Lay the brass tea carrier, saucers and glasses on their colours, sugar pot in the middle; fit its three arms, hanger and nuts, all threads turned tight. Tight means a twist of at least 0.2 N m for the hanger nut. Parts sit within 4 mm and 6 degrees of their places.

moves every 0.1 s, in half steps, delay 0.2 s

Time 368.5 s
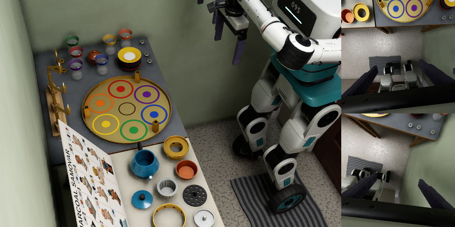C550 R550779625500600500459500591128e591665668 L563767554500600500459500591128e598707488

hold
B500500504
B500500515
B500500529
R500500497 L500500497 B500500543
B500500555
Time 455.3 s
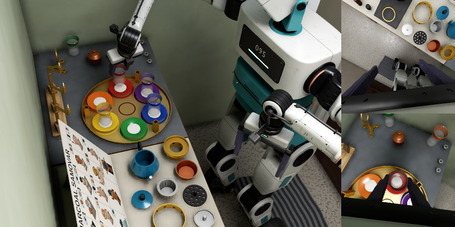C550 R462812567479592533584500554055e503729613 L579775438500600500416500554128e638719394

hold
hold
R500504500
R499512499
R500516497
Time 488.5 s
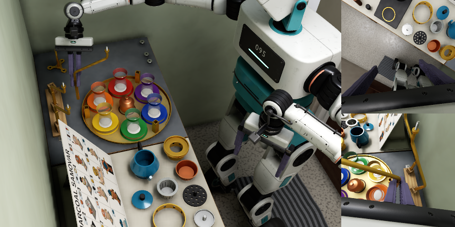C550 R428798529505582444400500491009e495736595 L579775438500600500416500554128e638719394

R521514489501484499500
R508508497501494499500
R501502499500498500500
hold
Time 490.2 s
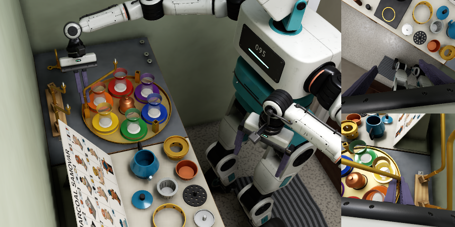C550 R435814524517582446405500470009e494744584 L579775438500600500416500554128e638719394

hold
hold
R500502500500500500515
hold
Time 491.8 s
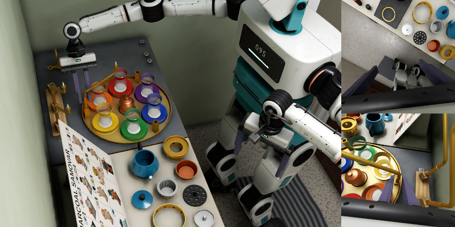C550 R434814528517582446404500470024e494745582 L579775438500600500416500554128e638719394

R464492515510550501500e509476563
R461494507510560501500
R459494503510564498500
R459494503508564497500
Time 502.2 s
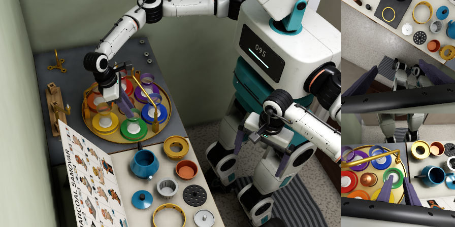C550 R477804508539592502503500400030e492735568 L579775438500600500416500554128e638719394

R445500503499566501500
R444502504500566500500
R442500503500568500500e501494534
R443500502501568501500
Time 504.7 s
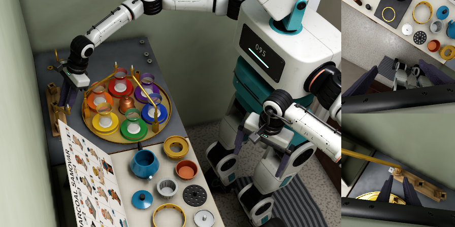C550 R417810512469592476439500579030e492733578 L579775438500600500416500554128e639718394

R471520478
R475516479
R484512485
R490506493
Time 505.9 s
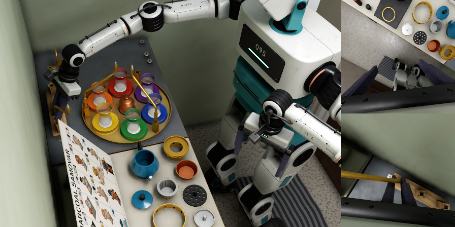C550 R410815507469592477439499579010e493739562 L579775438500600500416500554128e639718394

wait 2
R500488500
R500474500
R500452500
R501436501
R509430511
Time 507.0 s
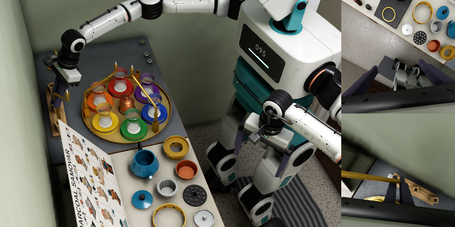C550 R412798509469592477439499579009e492730571 L579775438500600500416500554128e639718394

R557464579499504499500
R559474580500514497500
R565484580500526497500
R567492580500534497500
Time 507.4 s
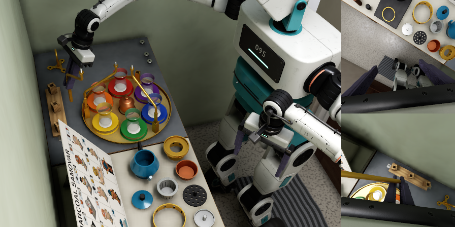C550 R423789524468592476440500580009e495723595 L579775438500600500416500554128e639719394

R569498581501540499500
R569502581501544499500
R570502583500544497500e543504562
R570500583500544497500e546504560
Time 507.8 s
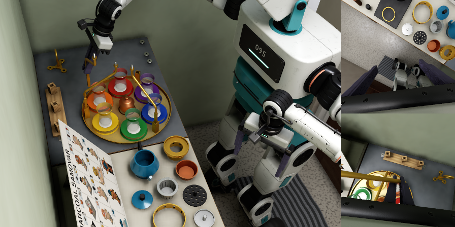C550 R437786541463592485461500592009e504723614 L579775438500600500416500554128e638719394

R572502581501546499500
R570502580501546499500
R570504580501542499500
R571516570499534499500
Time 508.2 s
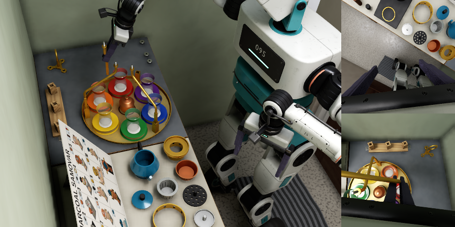C550 R453787559461592497493500600009e514725628 L579775438500600500416500554128e638719394

R572532557499526499500
R568548542501514499500
R560558527501506499500
R541548512
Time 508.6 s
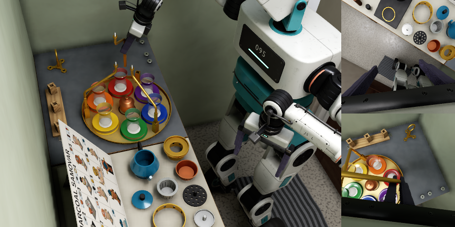C550 R469790574461592507519501598009e526730638 L579775438500600500416500554128e638719394

R524530506
R509514503
hold
hold
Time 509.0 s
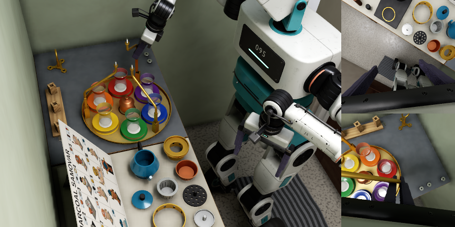C550 R479800577462592508522500598009e532731641 L579775438500600500416500554128e638719394

hold
R500502500
R500506503
R500516503
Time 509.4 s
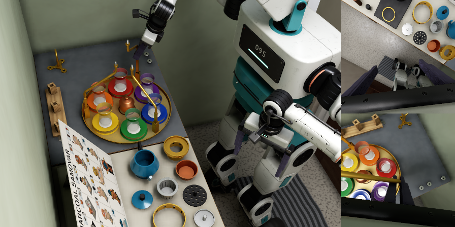C550 R479801577462592508522500598009e532731641 L579775438500600500416500554128e638719394

R501524501
R501538501
R500548500
R500548500
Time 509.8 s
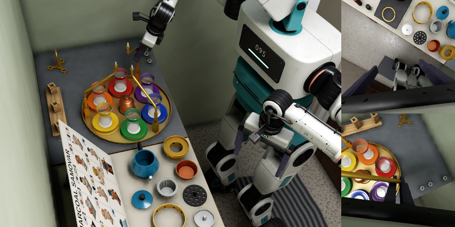C550 R479805578462592508522500598009e532731641 L579775438500600500416500554128e638719394

R500542500
R500528500
R500516500
hold
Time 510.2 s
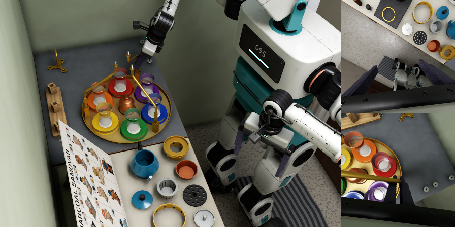C550 R479815578462592508522500598009e530731640 L579775438500600500416500554128e638719394

hold
hold
R500502500500500500515
hold
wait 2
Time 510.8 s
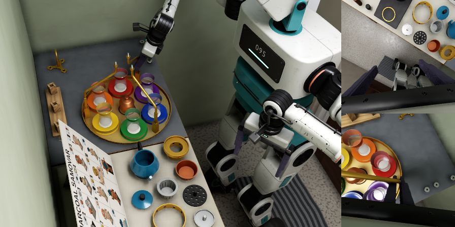C550 R479816578462592508522500598009e529731639 L579775438500600500416500554128e638719394

hold
hold
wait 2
R510496498
R520490497
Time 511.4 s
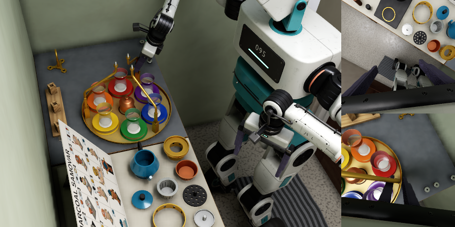C550 R479816578462592508522500598024e529731639 L579775438500600500416500554128e638719394

R532484495501496499500
R540480496501490496500
R531486508503474489500
R518498519504458482500e550508523
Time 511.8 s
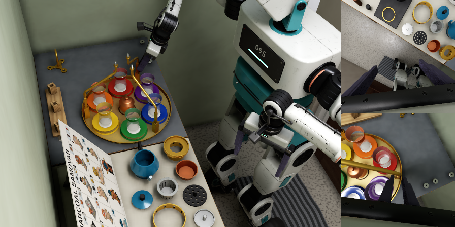C550 R484814577463592508519499598024e530731640 L579775438500600500416500554128e638719394

R504506525505448477500e546510524
R498508528505440474500
R497510533506438473500
R494510536508438474500
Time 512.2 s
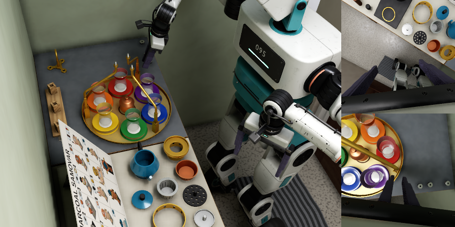C550 R488813581475597500487496599024e539733645 L579775438500600500416500554128e638719394

R485508533511436477500
R474508530512436478506
R460510525518436481500
R444512521522438485500
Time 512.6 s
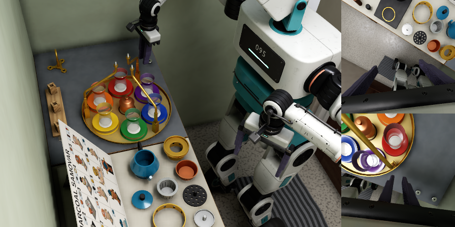C550 R485815588494600498442498582024e539732645 L579775438500600500416500554128e638719394

R435510519524438487500
R434510520524438487500
R433510522524436489500
R433512522524436495500e449496452
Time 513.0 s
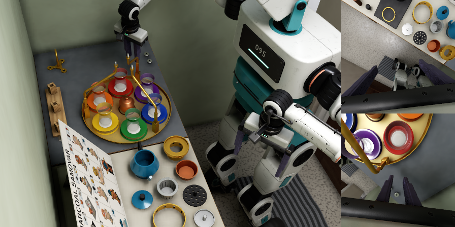C550 R473818593505599514411498546030e524731636 L579775438500600500416500554128e638719394

R434512523525438499500e459496459
R433510522527438503500e469498466
R434510520527438506500e478502474
R431508518526438508500
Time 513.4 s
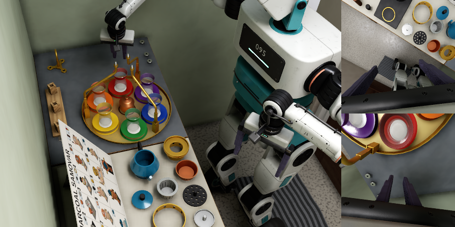C550 R459820598499594533400498500030e512730625 L579775438500600500416500554128e638718394

R425508512524438509500
R418510502523438511500
R409510491520438516500
R400508483516438521500
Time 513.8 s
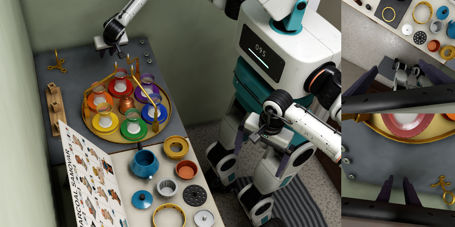C550 R443822602475586544411498454030e508731620 L579775438500600500416500554128e638719394

R397506475515436522500e493506490
R396508470515438522500e493508487
R399506470515440522500e491512483
R409506471513444521500
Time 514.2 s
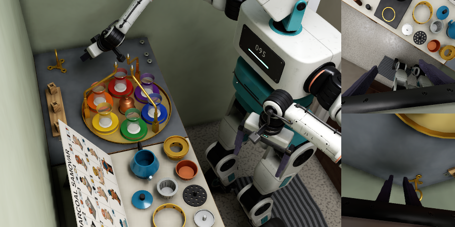C550 R421824598444575536442497418030e505733617 L579775438500600500416500554128e638719394

R433506478508456515500
R459504486505472510500
R480500495502488507500
R494500497
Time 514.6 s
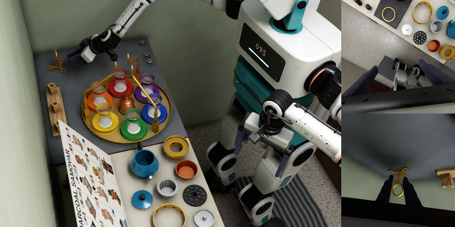C550 R403825593425563518477500403030e503736613 L579775438500600500416500554128e639718394

hold
hold
R489506503
R478514506
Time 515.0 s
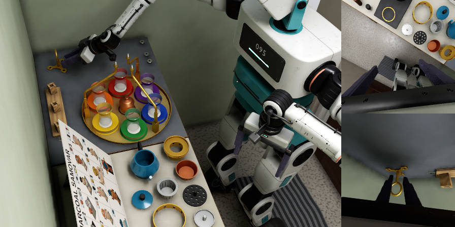C550 R402825593423562517479500402030e503737613 L579775438500600500416500554128e639718394

R468524508
R461530510
R466526507
R476518505e494524478
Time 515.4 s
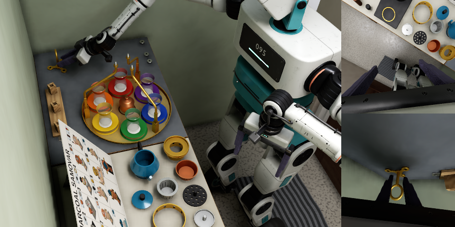C550 R397829594423562517478500402030e502739609 L579775438500600500416500554128e639718394

R489508503e498518493
hold
hold
R501500501500500500470
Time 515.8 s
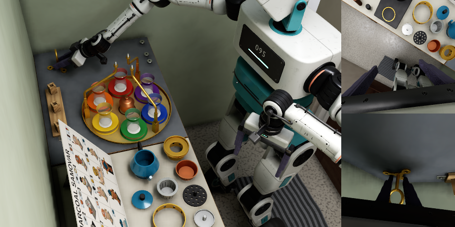C550 R392833595423562517478500402030e500744604 L579775438500600500416500554128e639719394

hold
hold
hold
hold
hold
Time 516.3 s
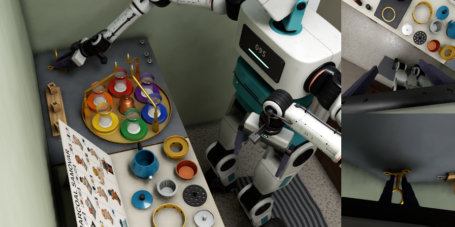C550 R393833595423562517478500402011e500744604 L579775438500600500416500554128e638719394

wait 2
R500490500
R501474499
R511452491
R528438479
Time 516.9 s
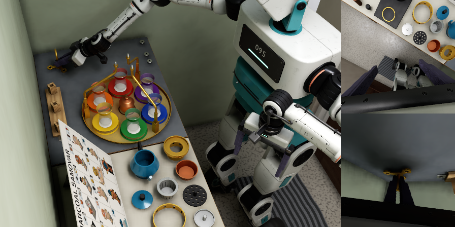C550 R393831595423562517478500402009e500744604 L579775438500600500416500554128e638719394

R546430469
R558430459
R567430453
R568430451
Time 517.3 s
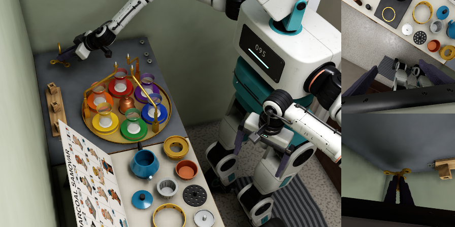C550 R400818590423562517478500402009e503736613 L579775438500600500416500554128e638719394

R568430451
R569430453
R569430453e512480517 Le500500500
R569430450
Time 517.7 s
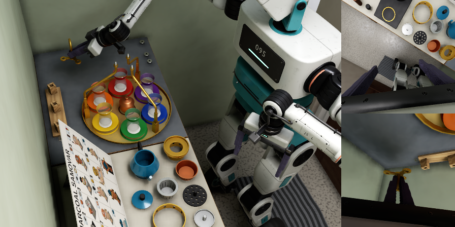C550 R415802579423562517479500402009e509731621 L579775438500600500416500554128e638719394

R569432450
R569432453
R569430453
R569430450
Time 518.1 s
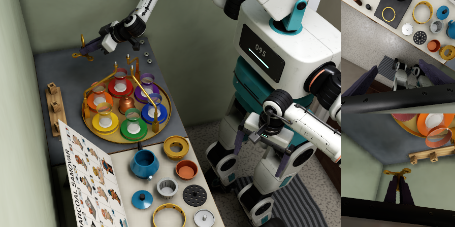C550 R430787569423562517479500402009e511727624 L579775438500600500416500554128e638719394

R569430450
R569432450e479468469
R569434450
R569442450
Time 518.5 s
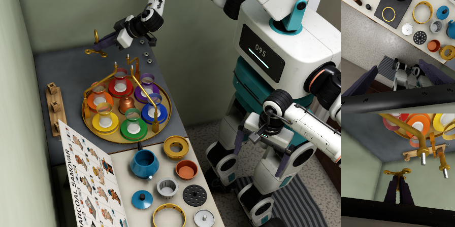C550 R445772558423562516479500402009e509724622 L579775438500600500416500554128e638719394

R571460448
R571480448
R567496453e474468437
R557508460e481464441
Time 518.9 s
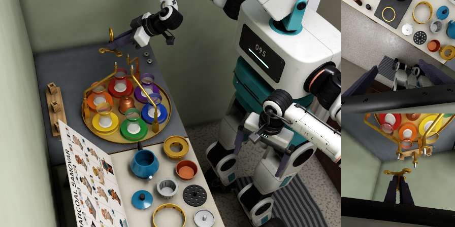C550 R460761547423562517479500402009e503717612 L579775438500600500416500554128e638719394

R537514472e489470454
R519516485e495480473
R507510496
hold
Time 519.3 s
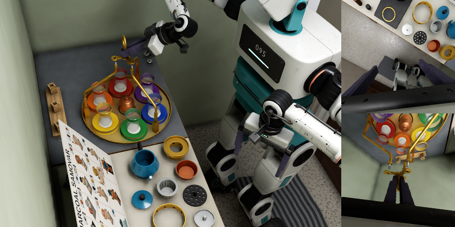C550 R470763539423562517478500402009e499710599 L579775438500600500416500554128e638719394

hold
R500500500
R499502499e501492499
R499506499e503486497
R500506500e503488497
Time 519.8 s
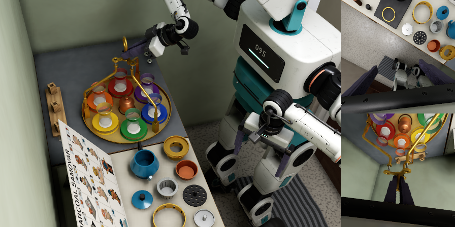C550 R471764539423562517478500402009e499709598 L579775438500600500416500554128e638719394

R500506500e500496500
R500506500e499502499
R500508500e499502499
hold
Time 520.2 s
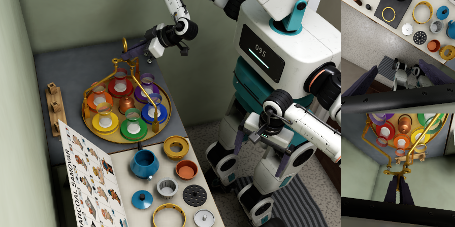C550 R470765539423562517478500402009e499707598 L579775438500600500416500554128e638719394

hold
R500500500
hold
hold
R500504500
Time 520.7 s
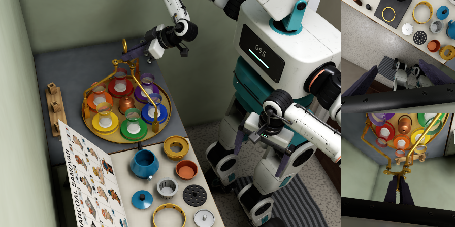C550 R470766539423562517478500402009e499707597 L579775438500600500416500554128e638719394

R501506499
R501510499
R500512500
R500512500
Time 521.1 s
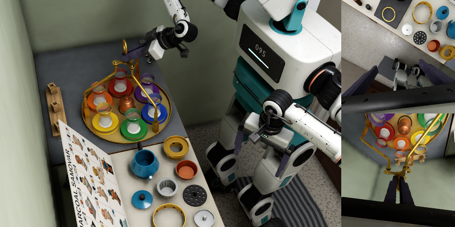C550 R470767539423562517478500402009e499708597 L579775438500600500416500554128e638719394

R500510500500500500515
hold
hold
hold
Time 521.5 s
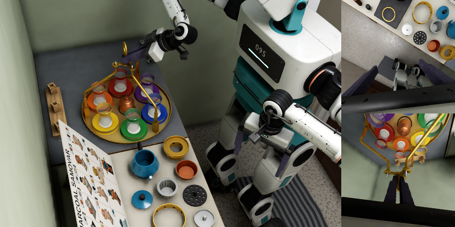C550 R470769539423562517478500402009e498709596 L579775438500600500416500554128e638719394

hold
hold
R507494498
R517486497
R531476496499502499500e507466484
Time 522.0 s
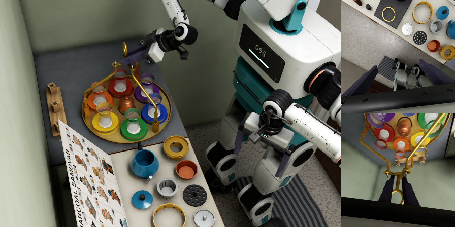C550 R471770539423562517478500402024e498709596 L579775438500600500416500554128e638719394

R542472502498506496500e513444477
R552482521498518490500e518440481
R555500544494532483500e521448495
R551518565491544478500e522464518
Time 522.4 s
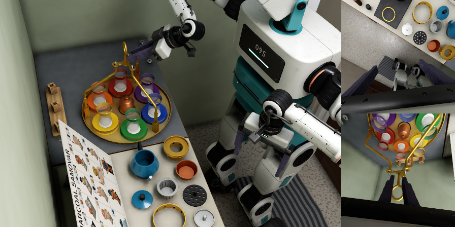C550 R478765539425564519475499403024e500702593 L579775438500600500416500554128e638719394

R545534578487552474512e517494543
R531548581482556475500
R518558580479556475500
R509564580478556477500
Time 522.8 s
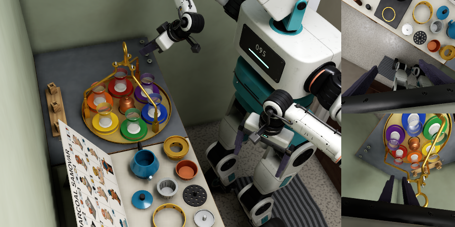C550 R489770553446577534444498417024e504695597 L579775438500600500416500554128e638719394

R507564580478556479500
R506564578477554484500
R506564575476554485500
R508564576474554489500
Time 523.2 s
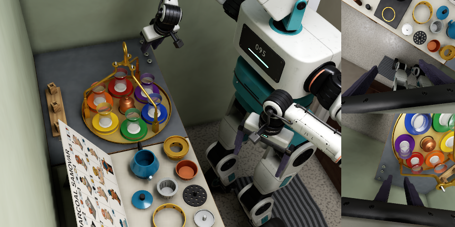C550 R492785573479591535412498453036e512715623 L579775438500600500416500554128e639719394

R508564576473554494500
R506564578470552497500e612586573
R504562578472552498500e618568559
R501560578473554499500e614552545
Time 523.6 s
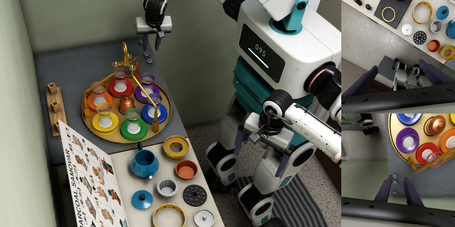C550 R493798587495598521401498488036e527731638 L579775438500600500416500554128e639719394

R496562574472554504500e608548528
R492564572473552508500e605548517
R486564570473552511500e596548506
R484564567475552512500e585546498
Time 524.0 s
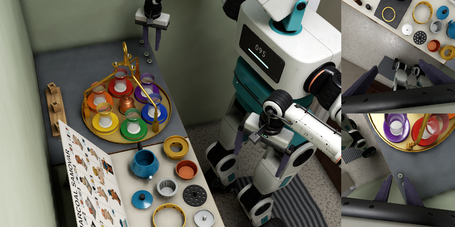C550 R493811604499600501404499529036e552744648 L579775438500600500416500554128e639719394

R482558563476548513500e572542491
R487544548482536510500e551532490
R491526530490524507500
R495512514
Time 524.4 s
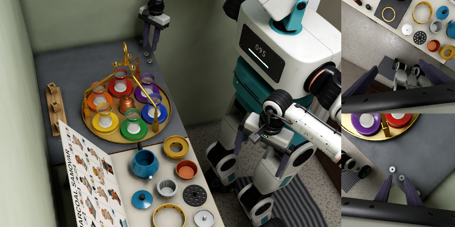C550 R490825618487598484421500562036e571753647 L579775438500600500416500554128e638719394

hold
R500500500500500500500
hold
R500500500
R499508499
R497518497
